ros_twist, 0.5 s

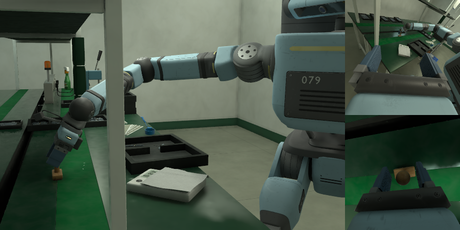R 549 -745 61, 38 -36 -85, -68 -73 0, 59. L 577 84 372, 3 -100 -7, -99 -4 15, 94. Camera 1306 73 391, -87 -46 -18, -47 88 0

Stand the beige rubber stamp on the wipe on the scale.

right_twist: {linear: {x: 0.000, y: -0.001, z: 0.000}, angular: {x: 0.00, y: 0.00, z: 0.00}}
right_gripper: {position: 0.000}
left_twist: {linear: {x: 0.000, y: 0.000, z: 0.000}, angular: {x: 0.00, y: 0.00, z: 0.00}}
left_gripper: {position: 0.094}
